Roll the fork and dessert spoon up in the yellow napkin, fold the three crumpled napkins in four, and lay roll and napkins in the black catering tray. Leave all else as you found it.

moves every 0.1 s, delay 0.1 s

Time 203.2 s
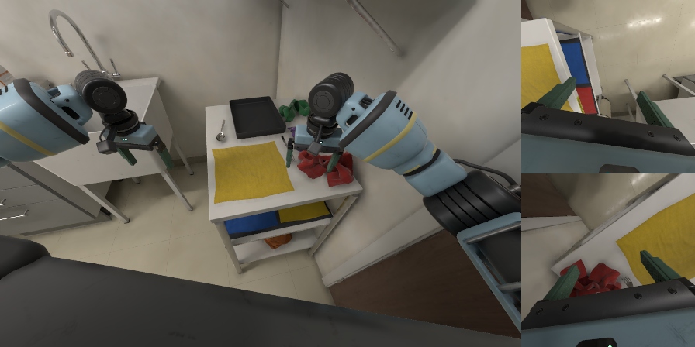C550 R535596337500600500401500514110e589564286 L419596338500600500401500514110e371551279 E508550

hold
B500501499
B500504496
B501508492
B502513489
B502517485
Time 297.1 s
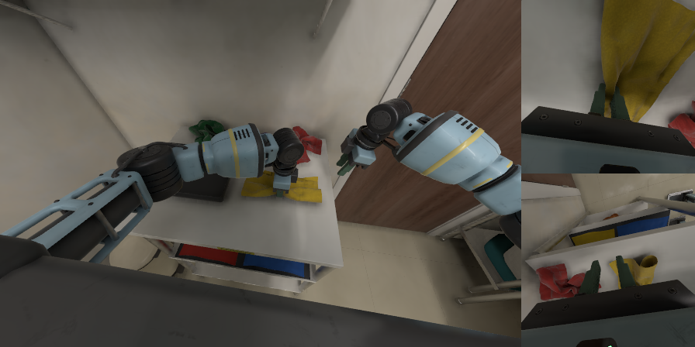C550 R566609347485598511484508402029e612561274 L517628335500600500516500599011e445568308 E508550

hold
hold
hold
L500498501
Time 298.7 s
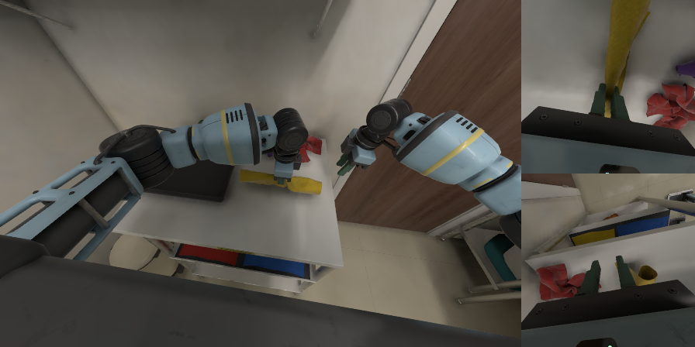C550 R566609347485598511484508402029e612561274 L517612337502599512515488598010e442559310 E508550

L500484499506500499500
L500486498506500499500
L500487498505500499500
L500490499504500499500
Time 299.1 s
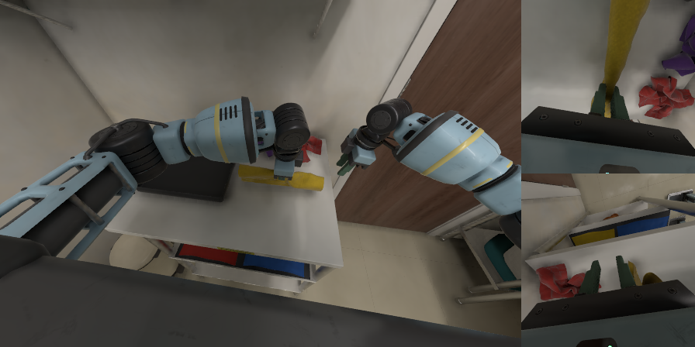C550 R566609347485598511484508402029e612561274 L517606336503598522514478596010e440556311 E508550

L500493499503500499500
hold
hold
hold
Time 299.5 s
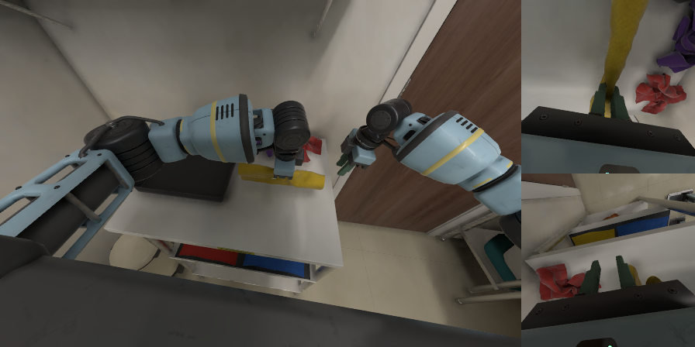C550 R566609347485598511484508402029e612561274 L517603336504597525514474596010e439555311 E508550

hold
hold
hold
hold
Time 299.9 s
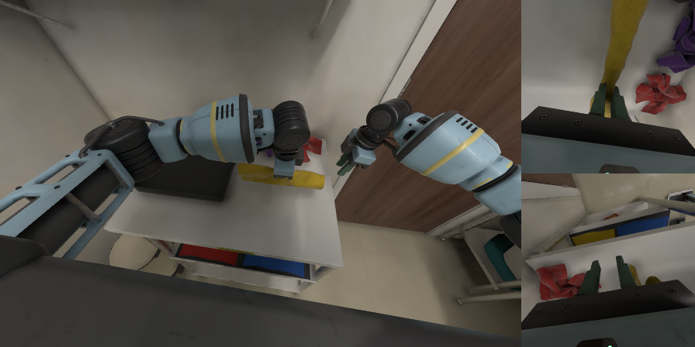C550 R566609347485598511484508402029e612561274 L517603336504597525514474596010e439555311 E508550

hold
hold
hold
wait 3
L495495501
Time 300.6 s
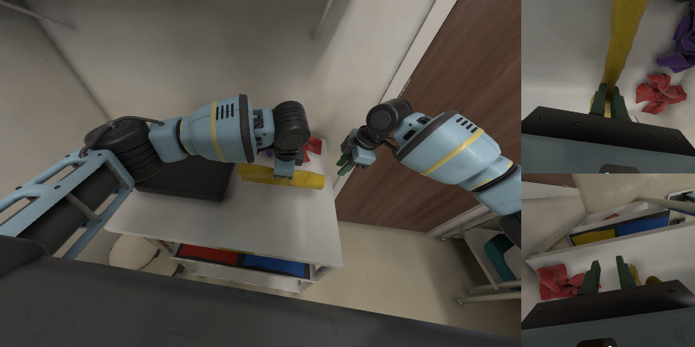C550 R566609347485598511484508402029e612561274 L517603336504597525514475596010e439555311 E508550

L490491502
R500500500 L485486503
L480483504500501501500
L474483506
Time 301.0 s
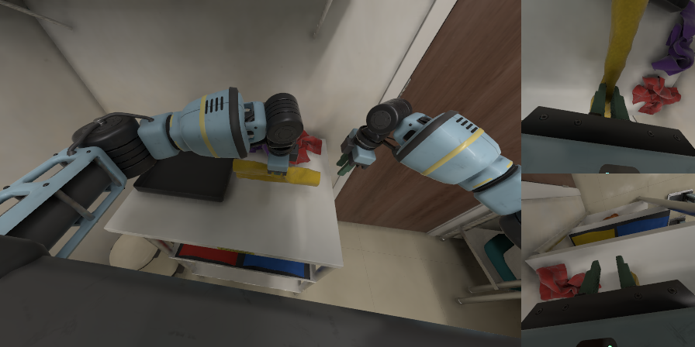C550 R566609347485598511484508402029e612561274 L512599337504597525514474596010e435554311 E508550

L470487506e472491499
L467493507e469494497
L466497507e469498495
L466499507e470499494
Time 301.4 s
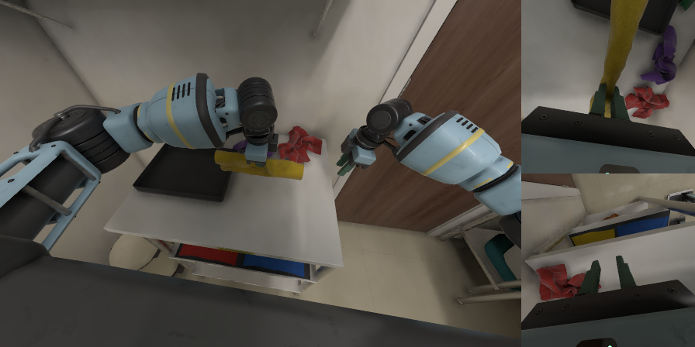C550 R566609347485598511484508402029e612561274 L498594340504597525515474595010e423550310 E508550

L465500507
L464499507
L464499507
L463500507
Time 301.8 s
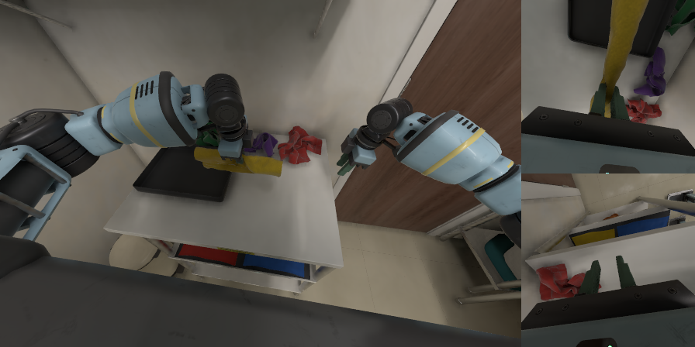C550 R566609347485598511484508402029e612561274 L483594343504597525515474595010e410550307 E508550

L463500508
L463500508
L463500507
L462499507e473496484
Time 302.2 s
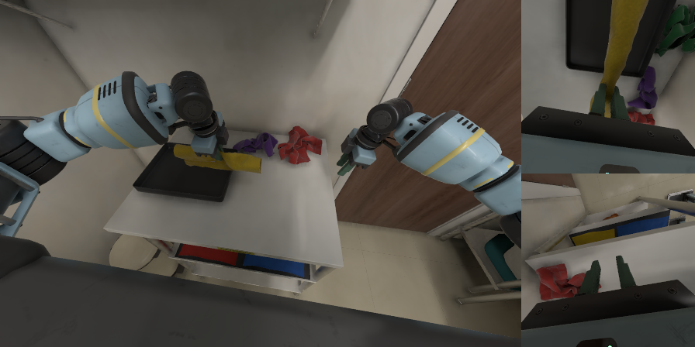C550 R566609347485598511484508402029e612561274 L467594346504597525515475595010e397550301 E508550

L463499508e475495484
L464500508e477497484
L464501508
L464503509
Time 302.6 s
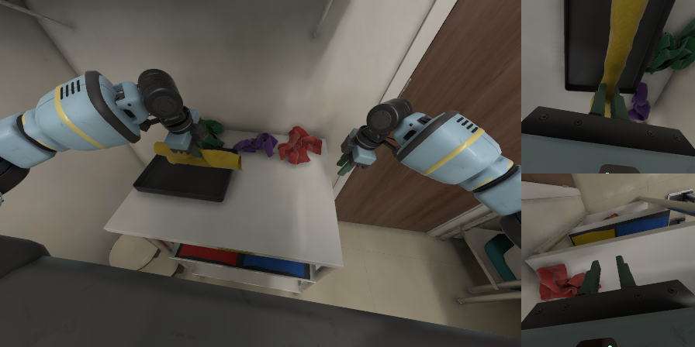C550 R566609347485598511484508402029e612561274 L450594349504597525515475596010e386549294 E508550

L465505508
L469507507
L474507507501500500500
L480506506
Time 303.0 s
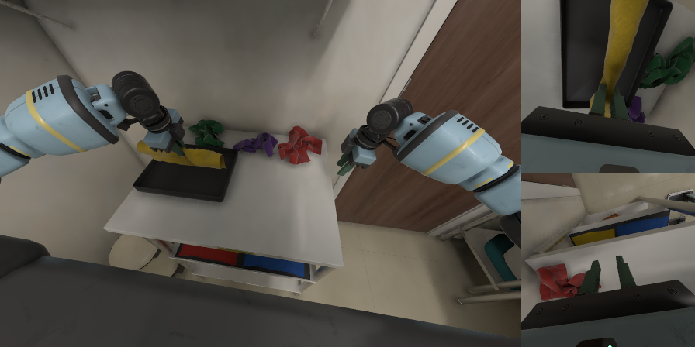C550 R566609347485598511484508402029e612561274 L436596353504597525515475595010e378550288 E508550

L486504504
L493502501
L498501500
hold
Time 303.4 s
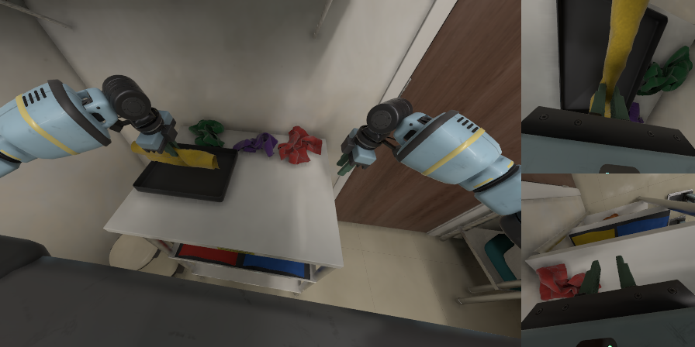C550 R566609347485598511484508402029e612561274 L431598354504597526515474595010e376550285 E508550

hold
L500499500
hold
hold
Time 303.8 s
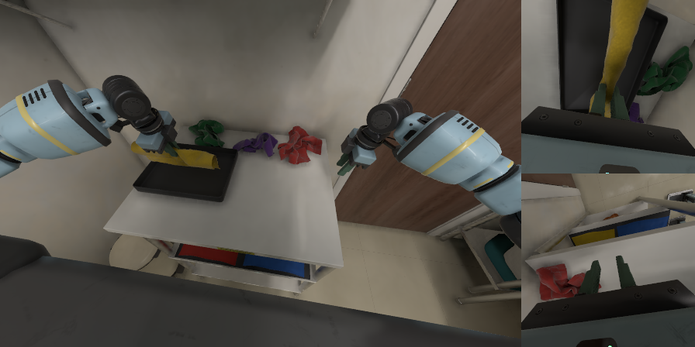C550 R566609347485598511484508402029e612561274 L431598354504597526515474595010e376550285 E508550

hold
hold
hold
hold
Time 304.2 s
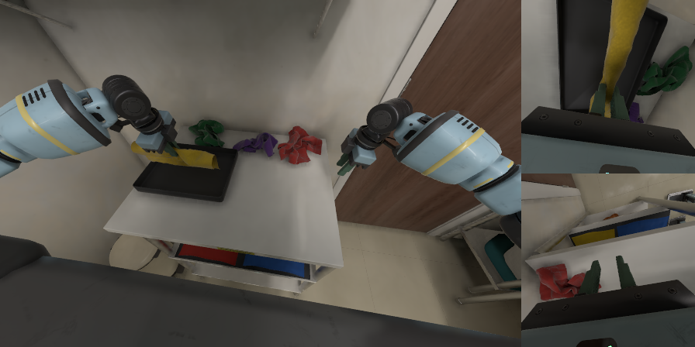C550 R566609347485598511484508402029e612561274 L431598354504597526515474595010e376550285 E508550

hold
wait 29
L500502500
L500505500
L500508501
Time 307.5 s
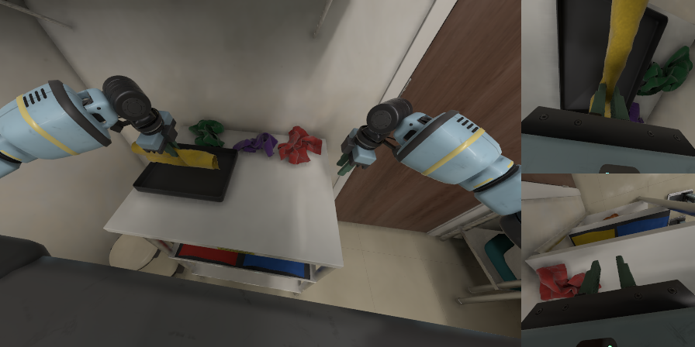C550 R566609347485598511484508402029e612561274 L431599354504597526515474595010e376550285 E508550

L500510501
L501511501501499500500
L501512502
L501512503501500499500
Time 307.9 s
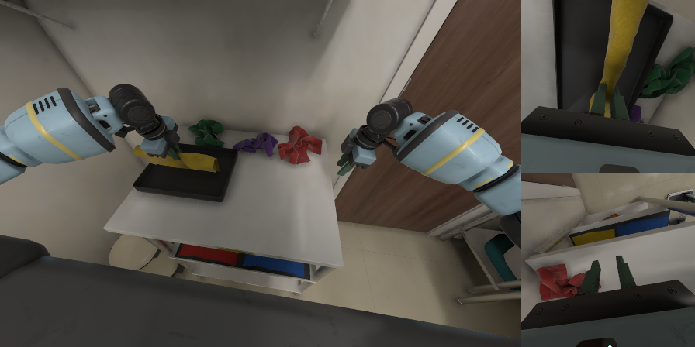C550 R566609347485598511484508402029e612561274 L431603355504596527514473595010e376552285 E508550

L500512504502500499500
L501511506502500500500e501501501
L501511508503500500500
L502509511504500499500
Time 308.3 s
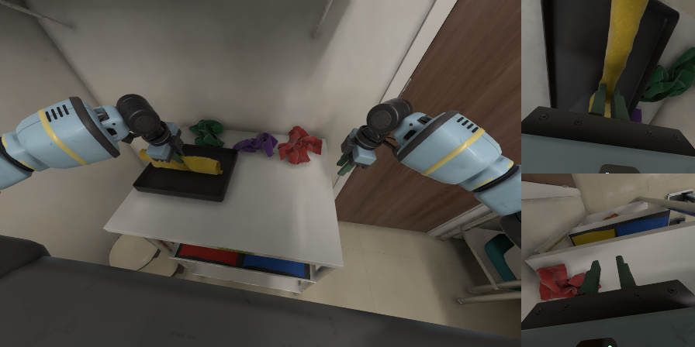C550 R566609347485598511484508402029e612561274 L432608357504596529514471594010e376554285 E508550

L502509511503500499500
L502507512503500500500
L501507512504500500500
L502507512504500499500
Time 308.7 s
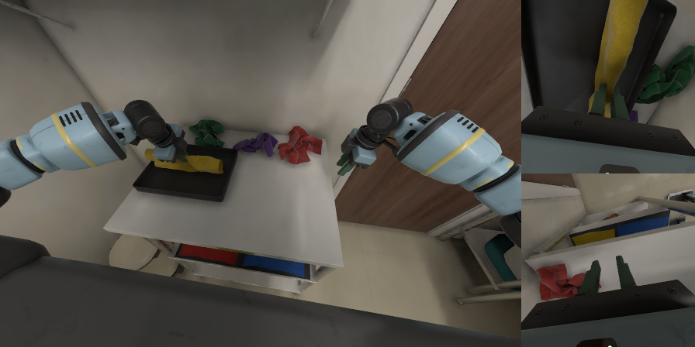C550 R566609347485598511484508402029e612561274 L432612362505594534514466593010e378555286 E508550

L502506513504500499500
L502505513504500499500
L502505513504500499500
L502505513505500499500
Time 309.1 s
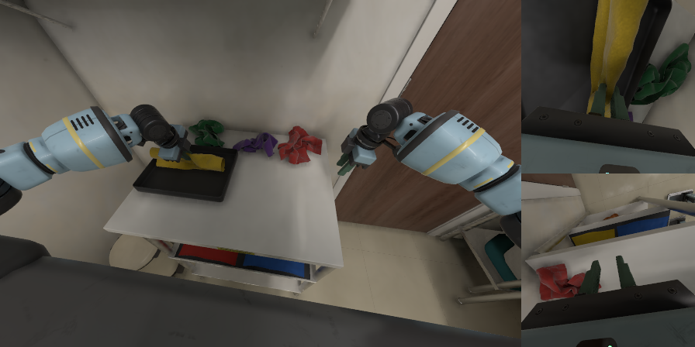C550 R566609347485598511484508402029e612561274 L433615368506592539514460591010e380557288 E508550

L502505513505500500500
L502505513504500500500
L502504513504500499500
L502504512504500499500
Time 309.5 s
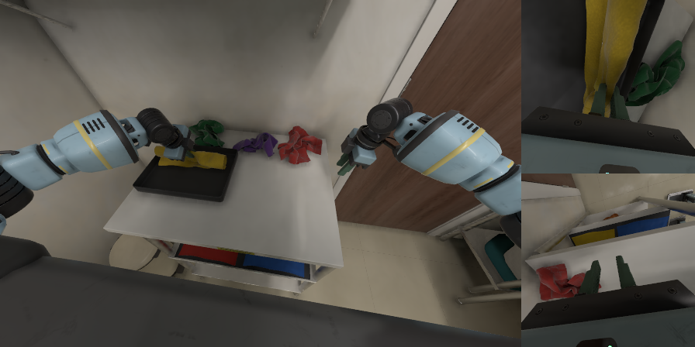C550 R566609347485598511484508402029e612561274 L434618374507589545513454588010e382559289 E508550

L501503511503500500500
L501503508502500500500
L501502505502500500500
L501501502
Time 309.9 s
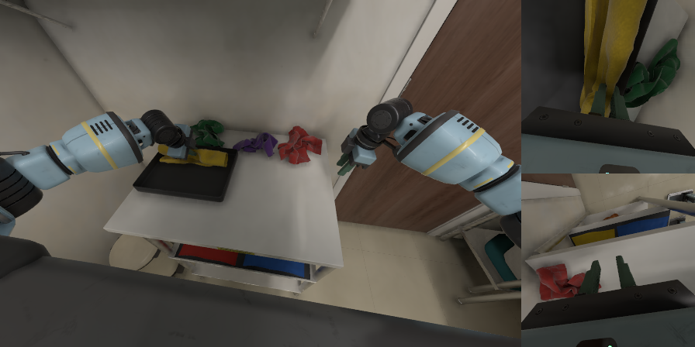C550 R566609347485598511484508402029e612561274 L435619378507587549513451586010e384561290 E508550

hold
hold
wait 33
L500501500
L500502500501500499500
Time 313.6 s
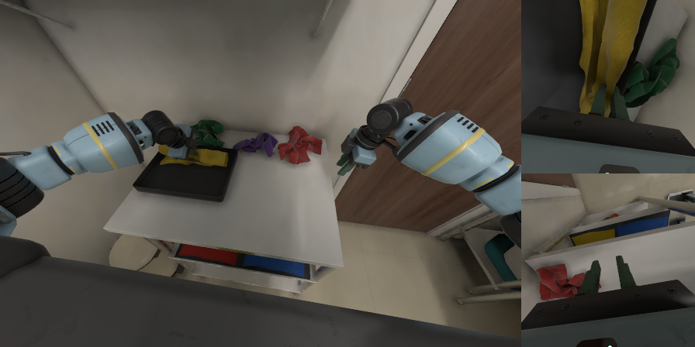C550 R566609347485598511484508402029e612561274 L435619378507587549513450586010e384561291 E508550

L500503500
L500503500501500500500
L500504500501500500500
L500504499501500500500
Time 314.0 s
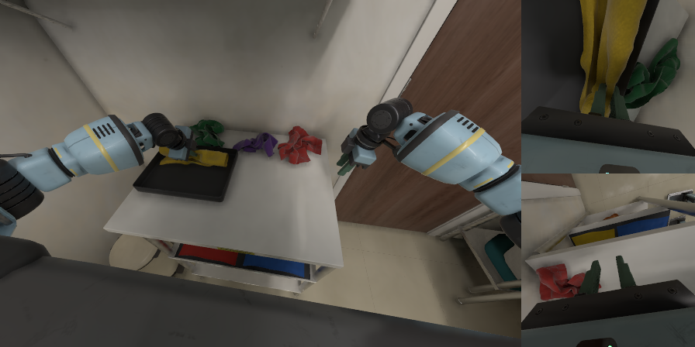C550 R566609347485598511484508402029e612561274 L435620378508586551513449585010e384562290 E508550

L500503499502500500500
L500504500
L500504500
L500504500501500500500
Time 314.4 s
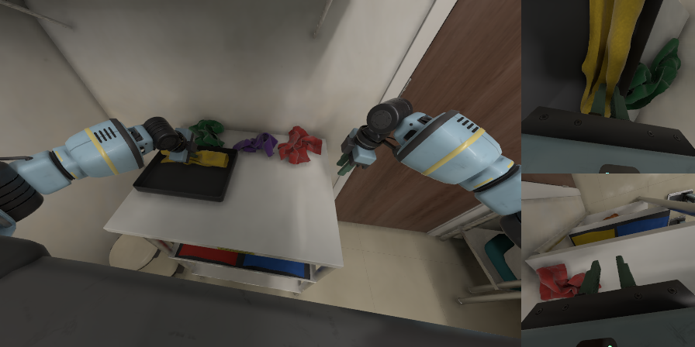C550 R566609347485598511484508402029e612561274 L435622378508585552513447584010e384563290 E508550

L500500500500500500500
hold
L500499501500500500500
hold
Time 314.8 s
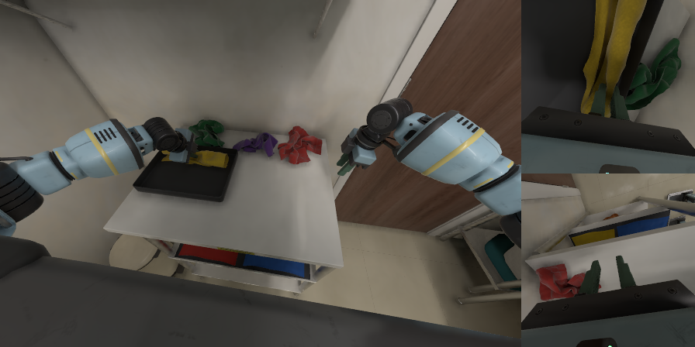C550 R566609347485598511484508402029e612561274 L435622378508585552513447584010e383563289 E508550

L500500500
hold
hold
hold
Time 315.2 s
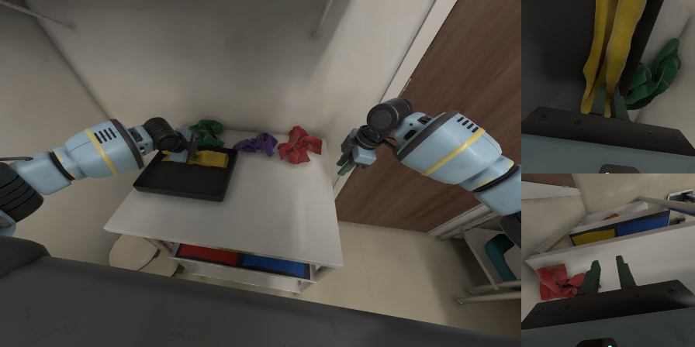C550 R566609347485598511484508402029e612561274 L435622378508585552513447584010e383563289 E508550

L500500500501500500500
L500500499502500499500
L500500498503500499500
L500500498504500500500
L500500498505500500500
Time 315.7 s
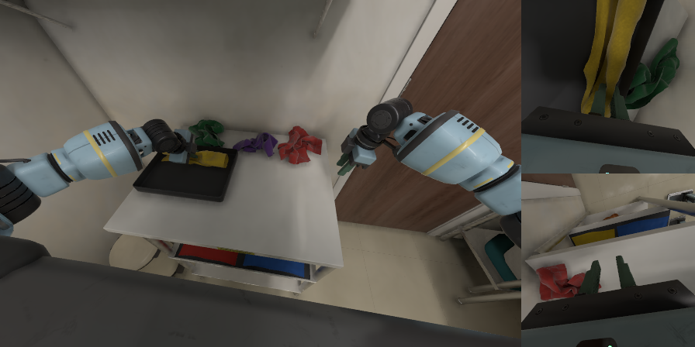C550 R566609347485598511484508402029e612561274 L435622378509583555512445582010e382563288 E508550

L499501498505500499500
L499501498505500499500
L500501497505500499500
L500501497505500499500
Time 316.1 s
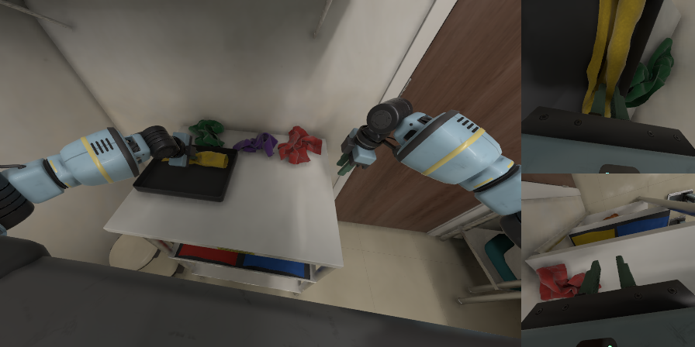C550 R566609347485598511484508402029e612561274 L435622377509579561512438578010e380564286 E508550

L499501498505500500500
L500500498505501500500
L500500498504501499500
L500500498503500499500
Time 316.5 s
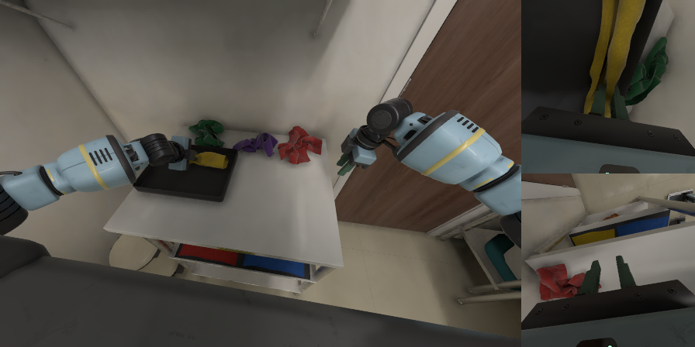C550 R566609347485598511484508402029e612561274 L435622376510574567511432573010e378566283 E508550

hold
hold
hold
hold
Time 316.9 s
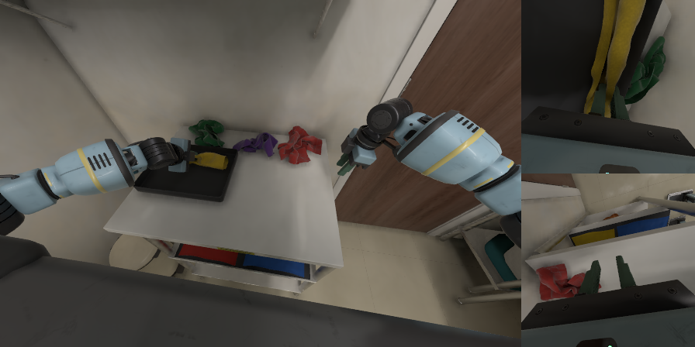C550 R566609347485598511484508402029e612561274 L434622375511572569511430571010e377566282 E508550

hold
L500499500500500500509
hold
L500499501500500501517
L500499501
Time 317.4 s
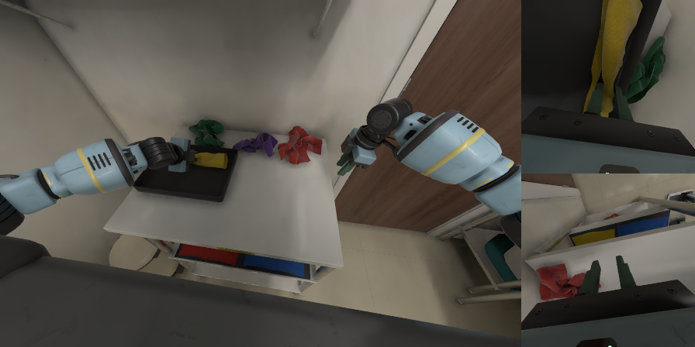C550 R566609347485598511484508402029e612561274 L434622375511572569511430571019e377566282 E508550

L500499500500500500509
hold
L500499501
hold
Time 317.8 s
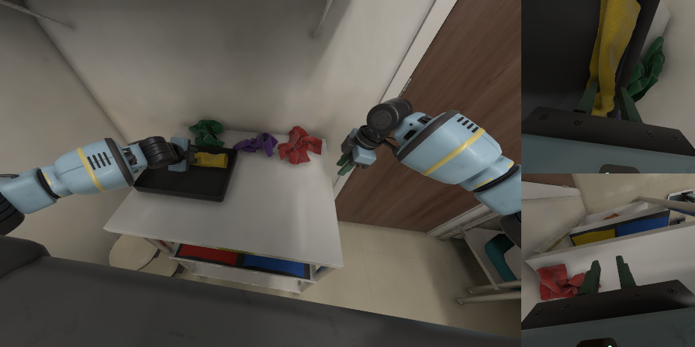C550 R566609347485598511484508402029e612561274 L434622375511572569511430571038e377566283 E508550

hold
hold
L499500498
L499499495
L499498492499500501500
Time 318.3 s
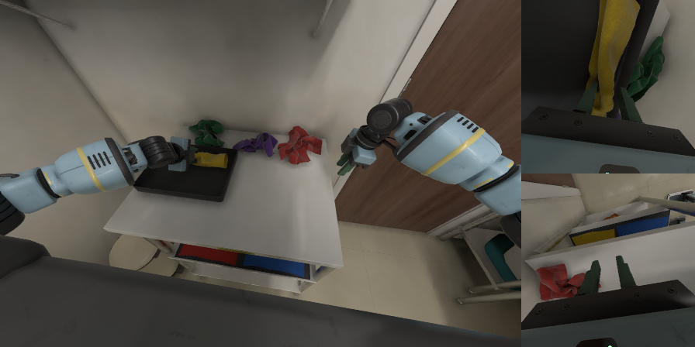C550 R566609347485598511484508402029e612561274 L434622375511572569511430571038e377566282 E508550

L499497490498500501503
L498496489498500500500
L497495488497500500500
L498494487496500501500
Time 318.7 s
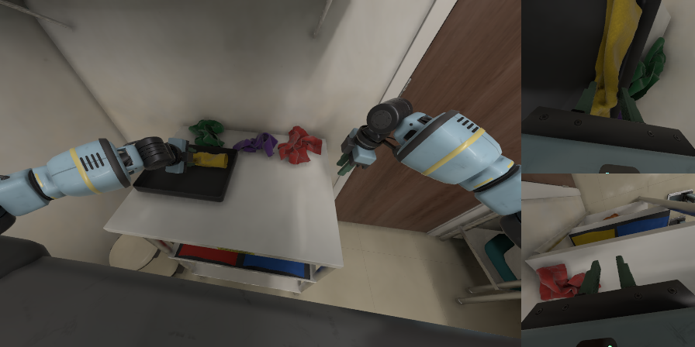C550 R566609347485598511484508402029e612561274 L434620371510573567511432572041e375565281 E508550

L498492488495500501500
L498491488494500500500
L498491489494500500500
L498491489495500501500
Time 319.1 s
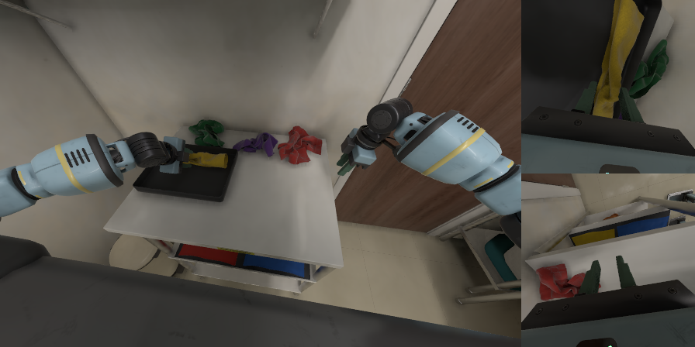C550 R566609347485598511484508402029e612561274 L433617366509578562512437577041e373562279 E508550

L498490490495500501500
L499490491494500501500
L499489492493500501500
L499488492493500501500
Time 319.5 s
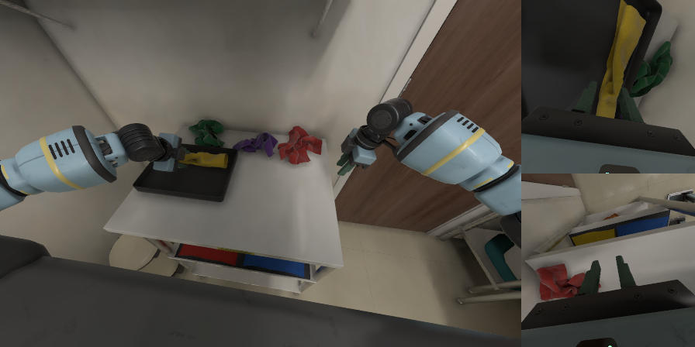C550 R566609347485598511484508402029e612561274 L432613361508583555513444582041e372559278 E508550

L499488492493500501500
L499489493493500501500
L500491494494500501500
L500493496496500501500
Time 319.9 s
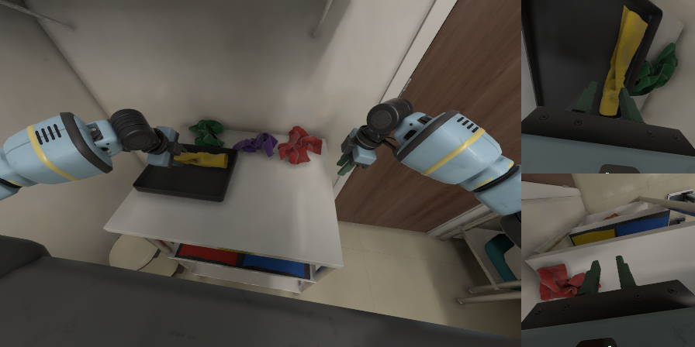C550 R566609347485598511484508402029e612561274 L432608358507588546514453587041e372556279 E508550

L500495498497500500500
hold
L500499500
hold
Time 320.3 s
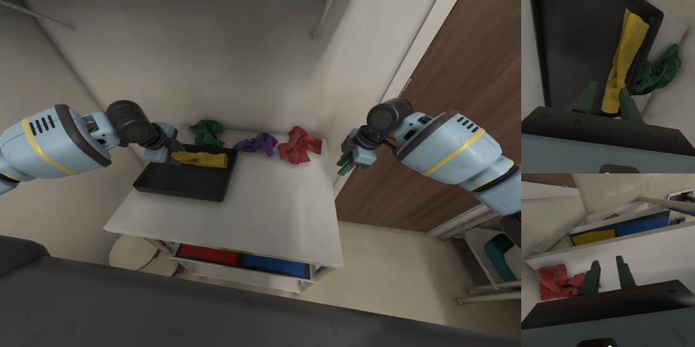C550 R566609347485598511484508402029e612561274 L431605357507591542514458589041e372555280 E508550

hold
L506500500500498499500
L513499501500496497497e505497507
L521497502500495495500e509500510
L528496503500493493500e513504513
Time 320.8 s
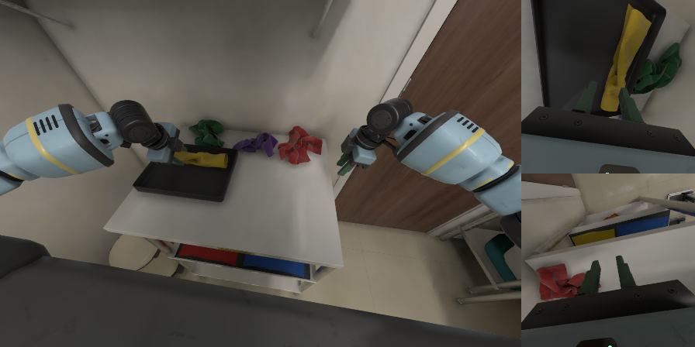C550 R566609347485598511484508402029e612561274 L434605357507590542510457590038e374555282 E508550

L535498503500491492500e516506516
L538498503500489491496
L540497504500489490500
L541497505500489490500
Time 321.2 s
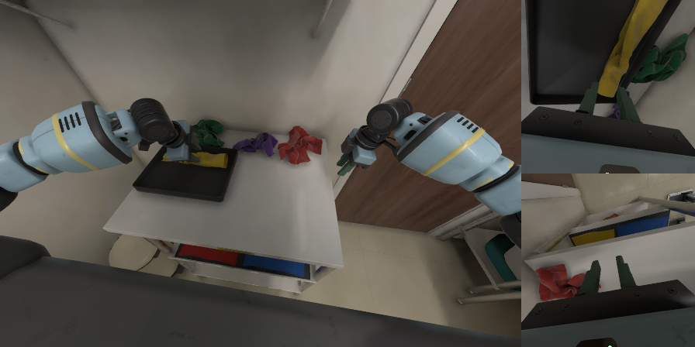C550 R566609347485598510484508402029e612561273 L448603358512589544493457590034e380557288 E508550

L541499504500489490500
L540499504500490491496
L539500505500490491500
L540500505499490490500e526506514
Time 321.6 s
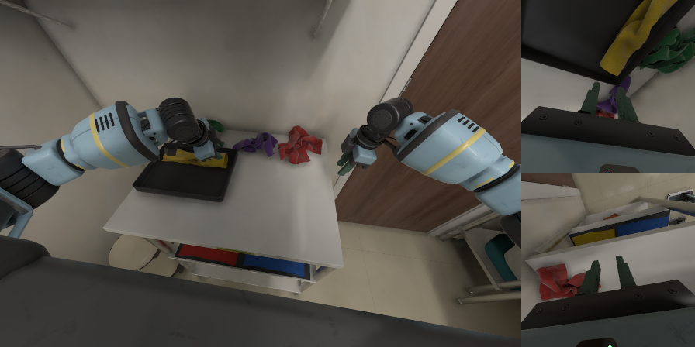C550 R566609347485598511484508402029e612561274 L466603360518587546472460587030e391561296 E508550

L540500505499490490500
L540500505499490490500
L541503505499491490500
L541504506499491490497
